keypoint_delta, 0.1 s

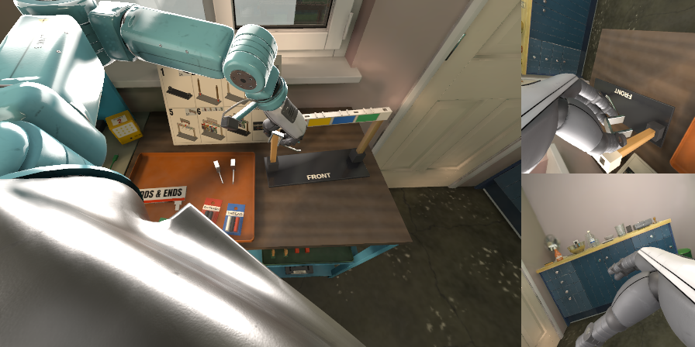R 500 502 -233, 45 34 83, 89 -25 -38, 96, tips 15 -12 123, 21 106 124, 4 106 125. L 44 362 359, -17 88 44, -93 -29 22, 24, tips 15 -24 125, 22 -63 126, 4 -64 125. Base. Head 38 55. Camera 602, 0 82 57, 100 0 0

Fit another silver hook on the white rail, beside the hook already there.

R500500500 L502481504540510501511499498t502482495i499511496m501507498 E499500
